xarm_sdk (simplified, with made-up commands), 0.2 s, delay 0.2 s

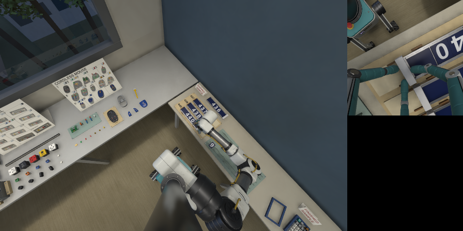R 407 103 16, 1 7 -100, 93 38 4, 25, tips 0 -21 200, 16 10 199, -15 8 198. Base. Camera 19 34 1145, 26 25 -93, 69 -72 0
arm.set_servo_cartesian([406.8, 103.2, 16.0, 177.9, -3.4, 112.3])
arm.set_gripper_position(123)
arm.move_thumb(0.0, -21.0, 199.5)
arm.move_index(16.3, 9.5, 199.0)
arm.move_middle(-15.4, 7.6, 198.4)
base.move(0.0, 0.0, 0.0)

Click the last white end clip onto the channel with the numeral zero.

arm.set_servo_cartesian([407.1, 103.2, 20.0, 179.0, -2.0, 111.3])
arm.set_gripper_position(167)
arm.move_thumb(0.0, -22.0, 199.5)
arm.move_index(19.7, 11.6, 199.0)
arm.move_middle(-21.9, 15.1, 200.2)
